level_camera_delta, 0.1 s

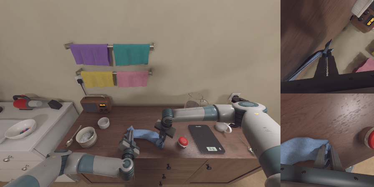R 159 678 368, -1 100 0, 79 1 -61, 15. L -69 638 412, -1 27 96, -74 -65 17, 5. Base. Head 0 35. Camera 802, 0 58 82, 100 0 0

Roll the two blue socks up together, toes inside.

R501503500500500499499 L503495500501506520499 B500500500 E499500
